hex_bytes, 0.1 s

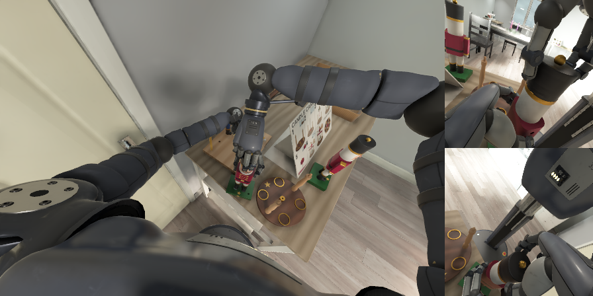R 87 404 239, -1 100 0, -25 0 -97, 58, tips 15 10 124, 24 83 125, 6 83 125, -10 41 66, -21 39 60. L 89 519 244, -28 56 -78, -94 0 33, 59, tips 15 -9 124, 24 -83 125, 6 -83 125, -10 -43 56, -22 -42 51. Base. Head 17 56. Camera 697, 0 83 56, 100 0 0

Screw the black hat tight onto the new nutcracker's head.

8008008007FE8035EA6C68008268008007DA8008017DE8008008008008008008008008008008008008008A7800800800800800800800800800800800800800800800800800800800800
